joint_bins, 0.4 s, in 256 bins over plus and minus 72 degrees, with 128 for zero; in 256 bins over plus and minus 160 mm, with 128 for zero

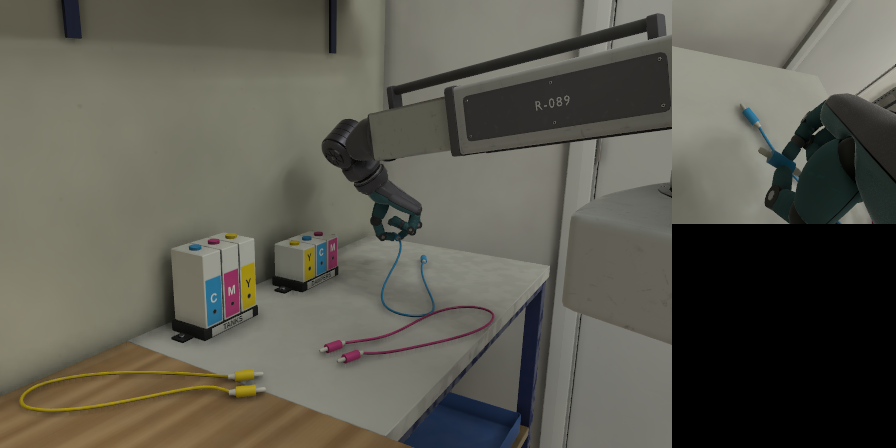R joints -5 78 145 -34 -93 121, 643 -66 62, 7 -3 -100, -39 -92 1, 0, tips 17 37 103, 19 57 103, 7 33 70, -8 29 64, -17 31 57. Torso joints 689. Base. Camera -175 693 378, 78 -58 -24, -60 -80 0

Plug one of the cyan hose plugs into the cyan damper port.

111 123 67 122 150 105 0 128 128 128 128 128 128 128 128 128 128 128 128 128 128 128 128 128 128 128
